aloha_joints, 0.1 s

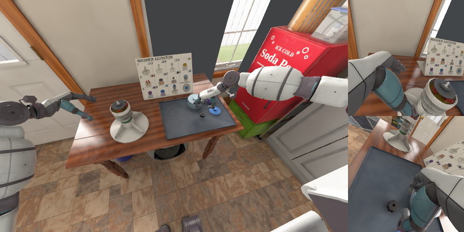R joints 93 71 -88 97 110 -45 -52, 661 -380 813, -1 0 -100, 45 89 -1, 25, tips 24 26 133, 25 90 135, 9 54 93. L joints 43 37 0 108 68 -71 32, 722 267 959, 0 -70 -71, -100 -1 0, 119, tips 21 14 152, 30 -130 154, 6 -130 154. Torso joints 452. Base. Head -17 51. Camera 202 -22 1403, 60 -19 -78, -30 -95 0
[0.754, 0.641, -0.003, 1.879, 1.181, -1.247, 0.550, 1.00, 0.021, 0.014, 0.152, 0.030, -0.130, 0.154, 0.006, -0.130, 0.154, 1.631, 1.240, -1.544, 1.690, 1.927, -0.779, -0.912, 0.21, 0.024, 0.026, 0.133, 0.025, 0.090, 0.135, 0.009, 0.054, 0.093, 0.452, 0.000, 0.000, 0.000, -0.303, 0.895]

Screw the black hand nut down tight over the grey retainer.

[0.754, 0.641, -0.004, 1.879, 1.181, -1.247, 0.550, 1.00, 0.021, 0.014, 0.152, 0.030, -0.130, 0.154, 0.006, -0.130, 0.154, 1.624, 1.240, -1.545, 1.692, 1.925, -0.774, -0.917, 0.21, 0.024, 0.026, 0.133, 0.025, 0.090, 0.135, 0.009, 0.054, 0.092, 0.452, 0.000, 0.000, 0.000, -0.302, 0.895]
